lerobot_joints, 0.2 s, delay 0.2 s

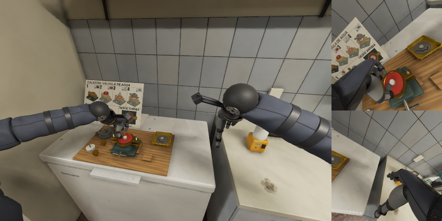R joints 92 17 -75 97 -123 97 -106, 561 5 222, 0 0 -100, 100 0 0, 96, tips 15 -12 123, 21 106 124, 4 106 125, -13 107 122, -28 104 102. L joints 107 83 -111 111 63 -59 50, 515 435 108, 0 0 -100, -97 -23 0, 17, tips 18 -25 109, 17 -70 112, 6 -43 76, -9 -40 64, -21 -39 58. Torso joints 668. Base. Camera 133 36 553, 78 35 -52, 40 -92 0
{"right_j1.pos": 91.5, "right_j2.pos": 16.8, "right_j3.pos": -74.5, "right_j4.pos": 97.5, "right_j5.pos": -123.2, "right_j6.pos": 97.3, "right_j7.pos": -106.2, "right_grip.pos": 100, "right_thumb_x.pos": 14.9, "right_thumb_y.pos": -12.0, "right_thumb_z.pos": 123.1, "right_index_x.pos": 21.1, "right_index_y.pos": 105.6, "right_index_z.pos": 124.2, "right_middle_x.pos": 3.9, "right_middle_y.pos": 106.3, "right_middle_z.pos": 125.3, "right_ring_x.pos": -12.6, "right_ring_y.pos": 106.7, "right_ring_z.pos": 121.6, "right_little_x.pos": -28.2, "right_little_y.pos": 104.4, "right_little_z.pos": 102.2, "left_j1.pos": 107.1, "left_j2.pos": 83.3, "left_j3.pos": -111.2, "left_j4.pos": 111.3, "left_j5.pos": 62.9, "left_j6.pos": -58.8, "left_j7.pos": 49.9, "left_grip.pos": 18, "left_thumb_x.pos": 17.5, "left_thumb_y.pos": -24.7, "left_thumb_z.pos": 108.7, "left_index_x.pos": 16.6, "left_index_y.pos": -70.1, "left_index_z.pos": 111.7, "left_middle_x.pos": 6.2, "left_middle_y.pos": -42.9, "left_middle_z.pos": 76.5, "left_ring_x.pos": -9.5, "left_ring_y.pos": -39.9, "left_ring_z.pos": 63.8, "left_little_x.pos": -21.1, "left_little_y.pos": -38.8, "left_little_z.pos": 58.0, "t1.pos": 668.3, "forward.pos": 0.0, "left.pos": 0.0, "turn_left.pos": 0.0}

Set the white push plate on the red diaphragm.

{"right_j1.pos": 91.5, "right_j2.pos": 16.9, "right_j3.pos": -74.5, "right_j4.pos": 97.5, "right_j5.pos": -123.2, "right_j6.pos": 97.3, "right_j7.pos": -106.2, "right_grip.pos": 100, "right_thumb_x.pos": 14.9, "right_thumb_y.pos": -12.0, "right_thumb_z.pos": 123.1, "right_index_x.pos": 21.1, "right_index_y.pos": 105.6, "right_index_z.pos": 124.2, "right_middle_x.pos": 3.9, "right_middle_y.pos": 106.3, "right_middle_z.pos": 125.3, "right_ring_x.pos": -12.6, "right_ring_y.pos": 106.7, "right_ring_z.pos": 121.6, "right_little_x.pos": -28.2, "right_little_y.pos": 104.3, "right_little_z.pos": 102.2, "left_j1.pos": 107.1, "left_j2.pos": 83.3, "left_j3.pos": -111.2, "left_j4.pos": 111.3, "left_j5.pos": 62.9, "left_j6.pos": -58.8, "left_j7.pos": 49.9, "left_grip.pos": 100, "left_thumb_x.pos": 16.0, "left_thumb_y.pos": 11.7, "left_thumb_z.pos": 123.4, "left_index_x.pos": 23.0, "left_index_y.pos": -105.2, "left_index_z.pos": 124.6, "left_middle_x.pos": 5.1, "left_middle_y.pos": -99.7, "left_middle_z.pos": 125.5, "left_ring_x.pos": -9.9, "left_ring_y.pos": -39.9, "left_ring_z.pos": 65.5, "left_little_x.pos": -21.0, "left_little_y.pos": -39.2, "left_little_z.pos": 59.3, "t1.pos": 668.3, "forward.pos": -0.1, "left.pos": 0.0, "turn_left.pos": 0.0}
